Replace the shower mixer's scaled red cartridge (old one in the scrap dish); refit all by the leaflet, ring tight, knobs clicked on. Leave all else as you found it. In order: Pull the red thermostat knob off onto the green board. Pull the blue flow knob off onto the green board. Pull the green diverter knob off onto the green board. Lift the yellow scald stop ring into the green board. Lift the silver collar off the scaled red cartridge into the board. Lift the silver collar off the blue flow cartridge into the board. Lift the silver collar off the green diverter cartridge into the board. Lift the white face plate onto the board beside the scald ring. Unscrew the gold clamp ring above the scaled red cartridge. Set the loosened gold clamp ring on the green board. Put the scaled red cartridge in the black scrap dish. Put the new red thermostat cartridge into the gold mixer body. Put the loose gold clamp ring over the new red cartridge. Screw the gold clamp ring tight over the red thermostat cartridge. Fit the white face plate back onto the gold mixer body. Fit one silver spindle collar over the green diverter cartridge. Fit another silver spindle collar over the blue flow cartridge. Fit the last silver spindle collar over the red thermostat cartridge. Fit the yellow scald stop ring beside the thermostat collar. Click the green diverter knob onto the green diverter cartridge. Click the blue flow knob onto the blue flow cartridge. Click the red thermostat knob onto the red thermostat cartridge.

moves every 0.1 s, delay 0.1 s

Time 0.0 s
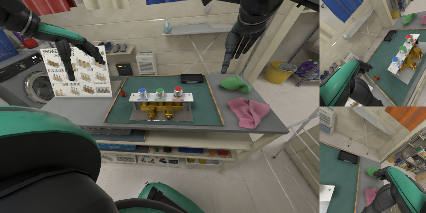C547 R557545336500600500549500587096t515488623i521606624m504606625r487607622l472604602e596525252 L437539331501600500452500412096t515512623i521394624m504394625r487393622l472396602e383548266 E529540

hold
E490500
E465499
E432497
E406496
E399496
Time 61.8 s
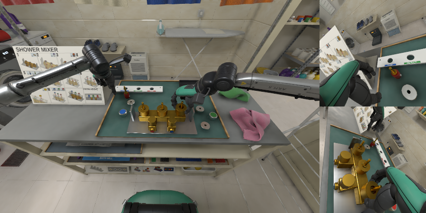C547 R527588326500600500427500569040t515518624i524574625m506574625r490541557l478541552e616530266 L443583354500600500551500414046t515483624i524423625m506423625r490460566l479461560e394543272 E501539

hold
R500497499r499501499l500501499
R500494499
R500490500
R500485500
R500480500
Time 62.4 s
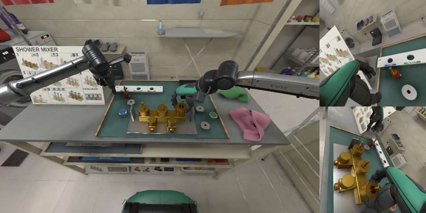C547 R527587326500600500427500569040t515518624i524573625m506574625r490542556l478542551e616529266 L443583354500600500551500414046t515483624i524423625m506423625r490460566l479461560e394543272 E501539

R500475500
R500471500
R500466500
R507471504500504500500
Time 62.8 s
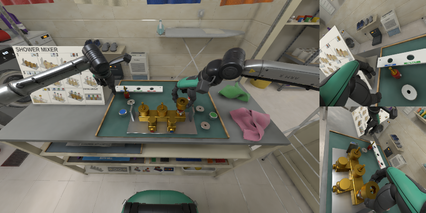C547 R527578326500600500427500569040t515518624i524573625m506574625r490542556l478542551e616527265 L443583354500600500551500414046t515483624i524423625m506423625r490460566l479461560e394543272 E501539

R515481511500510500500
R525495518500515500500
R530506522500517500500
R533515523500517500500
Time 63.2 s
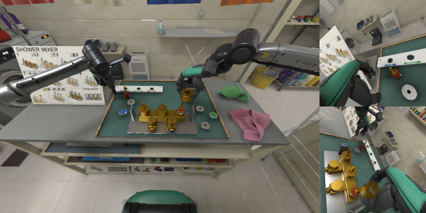C547 R532570330500600500436500577040t515518624i524573625m506574625r490542556l478542551e617525263 L443583354500600500551500414046t515483624i524423625m506423625r490460566l479461560e394543272 E501539

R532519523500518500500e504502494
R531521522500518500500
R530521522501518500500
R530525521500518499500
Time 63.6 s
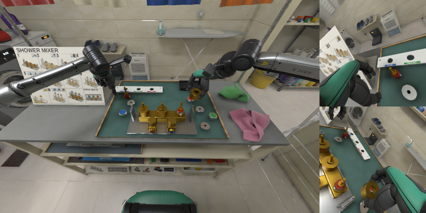C547 R545578340499600499457500590040t515518624i524573625m506574625r490542556l478542551e619527261 L443584355500600500551500414046t515483624i524423625m506423625r490460566l479461560e394544272 E501539

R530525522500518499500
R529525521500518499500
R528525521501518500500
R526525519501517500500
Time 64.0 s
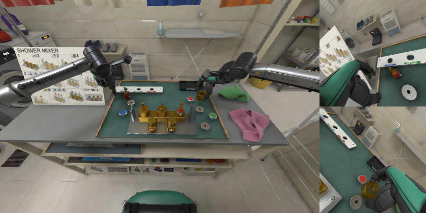C547 R557588349500600499480501598040t515518624i524573625m506574625r490542556l478542551e619530262 L443584354500600500551500414046t515483624i524423625m506423625r490460566l479461560e394544272 E501539

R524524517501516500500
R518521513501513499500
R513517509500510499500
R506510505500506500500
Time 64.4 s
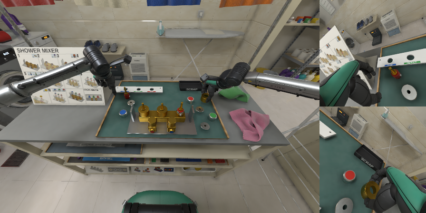C547 R567598356500600500503500600040t515518624i524573625m506574625r490542556l478542551e617533264 L443584355500600500551500414046t515483624i524423625m506423625r490460566l479461560e394544272 E501539

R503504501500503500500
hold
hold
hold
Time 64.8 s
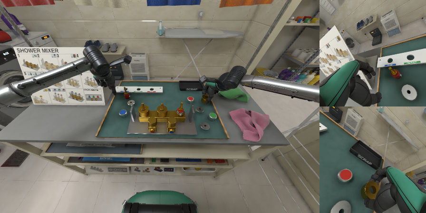C547 R569601357500600499508501600040t515518624i524573625m506574625r490542556l478542551e616534265 L443584355500600500551500414046t515483624i524423625m506423625r490460566l479461560e394544272 E501539

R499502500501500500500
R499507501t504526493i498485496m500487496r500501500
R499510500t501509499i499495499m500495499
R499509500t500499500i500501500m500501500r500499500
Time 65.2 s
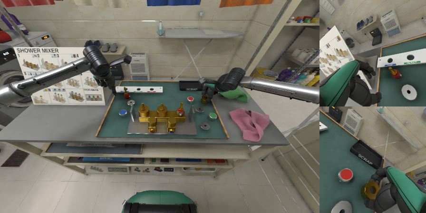C547 R569603357500600500508500600041t516518624i524573625m506574625r490542556l478542551e616535265 L443584355500600500551500414046t515483624i524423625m506423625r490460566l479461560e394544272 E501539

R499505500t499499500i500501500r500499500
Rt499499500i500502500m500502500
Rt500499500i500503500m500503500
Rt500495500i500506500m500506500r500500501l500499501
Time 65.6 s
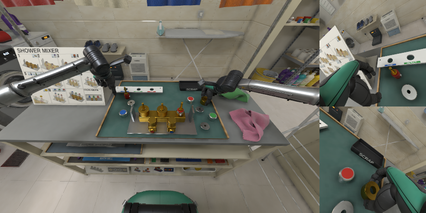C547 R568605357500600500508500600045t516515625i524575625m506576625r490542556l478542551e616536266 L443584355500600500551500414046t515483624i524423625m506423625r490460566l479461560e394544272 E501539

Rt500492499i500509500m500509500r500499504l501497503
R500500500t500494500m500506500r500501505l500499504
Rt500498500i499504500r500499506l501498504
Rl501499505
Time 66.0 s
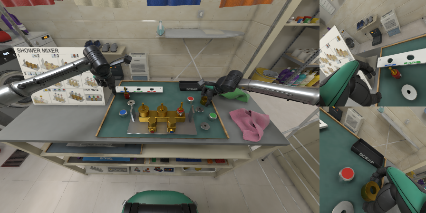C547 R568605357500600500508500600061t515508624i524584625m506584625r490541560l478540554e616536266 L443584355500600500551500414046t515483624i524423625m506423625r490460566l479461560e394544272 E501539

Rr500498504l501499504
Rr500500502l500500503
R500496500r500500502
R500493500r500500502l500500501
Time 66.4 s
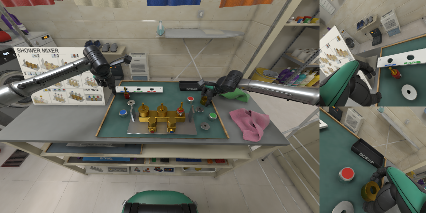C547 R568605357500600500508500600060t515509625i523585625m506584625r490540564l479539559e616536266 L443584355500600500551500414046t515483624i524423625m506423625r490460566l479461560e394544272 E501539

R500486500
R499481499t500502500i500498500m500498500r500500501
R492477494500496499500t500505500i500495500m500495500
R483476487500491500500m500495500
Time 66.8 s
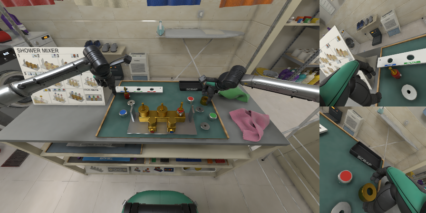C547 R568599357500600500508500600058t515510625i523584625m506583626r490540566l478539559e616534265 L443584355500600500551500414046t515483624i524423625m506423625r490460566l479461560e394544272 E501539

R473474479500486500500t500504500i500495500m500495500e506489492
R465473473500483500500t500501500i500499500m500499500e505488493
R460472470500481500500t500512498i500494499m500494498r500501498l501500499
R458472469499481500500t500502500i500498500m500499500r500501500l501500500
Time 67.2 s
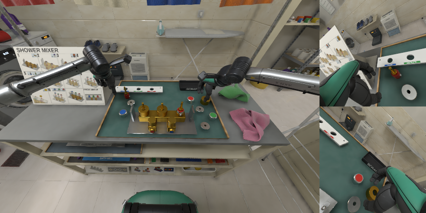C547 R556589348500600501488499599049t515514625i523579625m506578626r490540566l478539559e618530263 L443584354500600500551500414046t515483624i524423625m506423625r490460566l479461560e394544272 E501539

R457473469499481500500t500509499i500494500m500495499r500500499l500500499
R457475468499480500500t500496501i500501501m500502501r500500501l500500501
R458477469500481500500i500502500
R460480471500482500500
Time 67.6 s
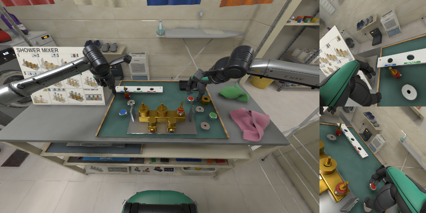C547 R539578336501600501462500592040t515520624i523575626m506575625r490540566l479539559e618527263 L443584354500600500551500414046t515483624i524423625m506423625r490460566l479461560e394544272 E501539

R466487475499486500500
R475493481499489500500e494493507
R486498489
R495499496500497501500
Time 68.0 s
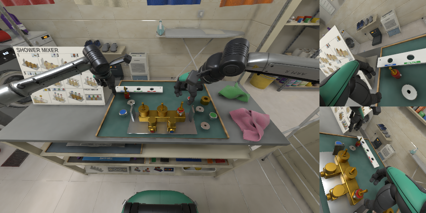C547 R527573327501600501445500584046t515517625i523578625m506577625r490540566l479539560e615524266 L443584354500600500551500414046t515483624i524423625m506423625r490460566l479461560e394543272 E501539

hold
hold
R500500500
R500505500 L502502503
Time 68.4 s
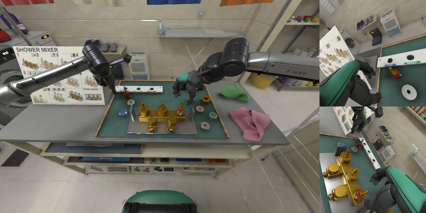C547 R526573326500600501444499583046t515517625i523578625m506577625r490540566l479539560e615524266 L443583354500600500551500414046t515483624i524423625m506423625r490460566l479461560e394543272 E501539

R500515500 L506507508500498500500
R501525500499501500500 L511513514500497500500
R501531500 L515516518500496500500
R501530501 L516517519500495500500e522504518
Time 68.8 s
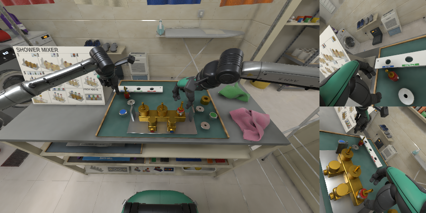C547 R526580326500600500445500584046t515517625i523578625m506577625r490541566l479539560e615526266 L446587358500600500554500416046t515484624i524423625m506423625r490460566l479461560e397545275 E501539

R501527500 L516517519500495500500
R500520500t500506500i500495500m500495500 L514517518501495500500
R500512500t500512500i500490500m500489500 L512519515501496500500
R500506500t500513500i500488500m500488500 L508520510
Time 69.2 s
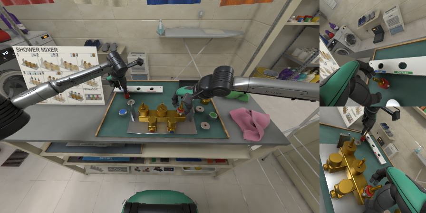C547 R527590327500600500445500584041t515519625i523575625m506575625r490541566l479539560e615530267 L452594366500600500559500419046t515484624i524423625m506423625r490460566l479461560e406547282 E501539

Rt500512500i500488500m500488500 L504518504
Rt500503499i500499500m500498499 L501514501t500495500i500505500m500505500
Rt500509497i500498499m500496498r500500498l500500498 L500509500t500489500i500510500m500510500
Rt501517494i499495498m500493496r500500497 L500505500t500488500i500512500m500512500
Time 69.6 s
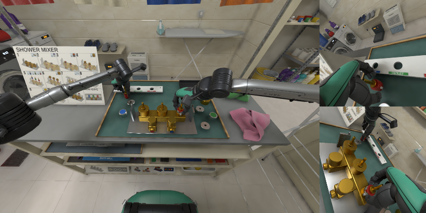C547 R527591327500600500445500584025t515527625i524567626m506567626r490541566l479539560e615530267 L454601368500600500560500420042t515481624i524425625m506425625r490460566l479461560e410550283 E501539

Rt502519493i499492497m500491496l501500497 Lt500489500i500512500m500512500
Rt502519494i499490497m499488496r500500497l501501497 Lt500499500i500501500m501500500
Rm499489496r500500497 Lt500495498i499500499m500502498r500500499l500500499
Rl500500498 Lt501487496i499503498m500505497r500500497l500500497
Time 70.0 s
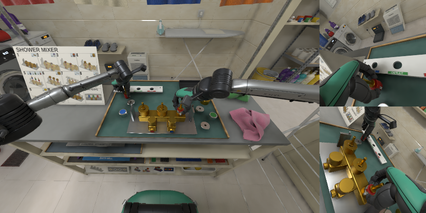C547 R527591327500600500445500584022t516529624i524566625m506566625r490540562l479540556e615531267 L454601368500600500560500420026t515474625i524434626m506433626r490460566l479461560e410550283 E501539

Rr500500497l500500498 Lt501482495i499507498m499509497
Lt501484495i499508498r500500497
Rr500501497l500501498 Lt500489498i499506499m500508498r500500497l501500497
R500498500 Lt500490498
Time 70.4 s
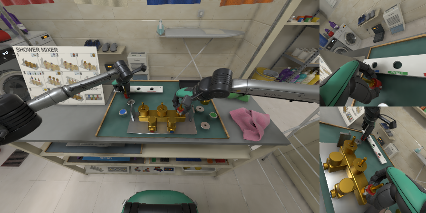C547 R527591327500600500445500584022t516529624i524566625m506566625r490540560l479540554e615531267 L454602368500600500560500420023t516471624i524435625m506433625r490460563l479461557e410551283 E501539

R500495500r500501498l500501498 Lr500500497
R500488500 Lt500489497m500507498r500500497l500500498
R500482500r499501498
R503484507500504500500 L500499499t500488497r500499497l500499498
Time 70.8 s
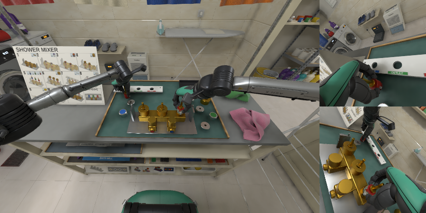C547 R527589327500600500445500584022t516529624i524566625m506566625r490541557l478541552e615530267 L454601368500600500560500420023t516472624i523435625m506434625r491460560l479461554e410550283 E501539

R506490516500509500500 L500497499
R509496527500514500500e492495509 L500493500
R512499533500517500500e490495511 L501489500r499499499l500499499
R514500537500518500500 L505487497500503500500
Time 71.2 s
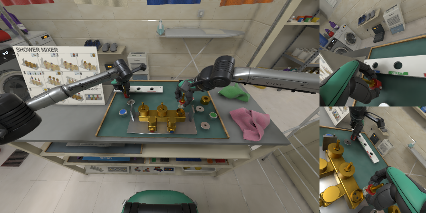C547 R529585334500600500457500590022t516529624i524566625m506566625r490542556l478541552e614528268 L454600368500600500560500420023t515472624i523435625m506433625r491459557l479460552e410550283 E501539

R514501538500519500500 L512486493500507500500
R514502538501519500500 L520484488500512500500m500507497r500499499l500499499
R514503539501519500500 L527482485500515500500t501486496m500508497
R515503539501520500500 L533482481499518500500t501484495i499507498m500509496r500498499e497492500
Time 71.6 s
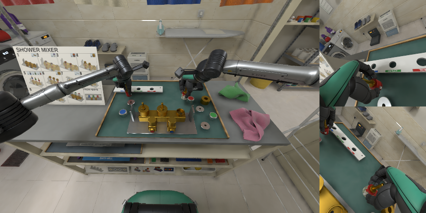C547 R534585348500600499479500598022t516529624i524566625m506566625r490542556l478541552e609528274 L458595365500600500553500415023t515472624i523435625m506433625r490458557l479459551e409549283 E501539

R514503539501520500500 L537484479499519500500t501482494m499510496e499492501
R514503538501519499500 L538486478499520500500
R514504538501519499500 L538486479500520499500t501483495
R514504538501519500500 L538487478500519499500i499508498
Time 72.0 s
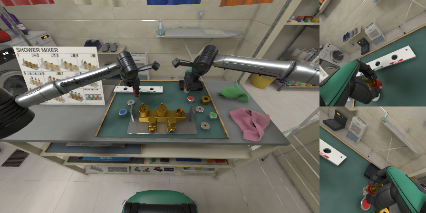C547 R541587365500600500509500600022t516529624i524566625m506566625r490542556l478541552e601529280 L474588356499600500526500403022t515471624i523435625m505433625r490457556l478458551e409546283 E501539

R514505538501520500500 L538488478500519500500
R514505538501520500500 L539489478500519500500
R514506539501519499500 L539489478499520499500e508495506
R513507537501518499500 L538490478499520499500
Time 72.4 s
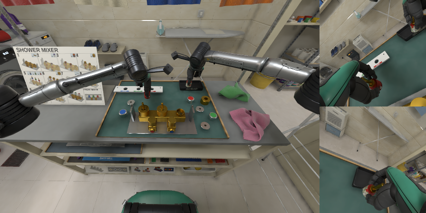C547 R547589381499600500536500593022t516529624i524566625m506566625r490542556l478541552e590531287 L489584347500600500500500400022t515471624i524435625m505434625r490457556l478458551e411546285 E501539

R511509533501517499500 L538490478500519500500
R509508526501514500500 L539491477500519500500
R507507519501511500500 L539492478500519500500
R504505511 L539494478500520499500
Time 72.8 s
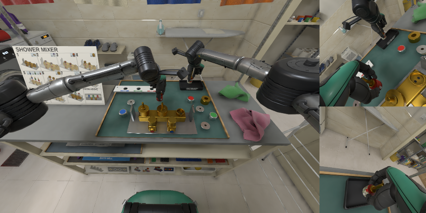C547 R552592393499600500555501583022t516529624i524566625m506566625r490542556l478541552e573534293 L505580338499600500473500404022t515471624i524435625m505434625r490457556l478458551e416544288 E501539

R501502504501502499500 L539495477500520499500e517498507
L537499478500519499500e517498507
L534503480500517500500
L527507485500514500500
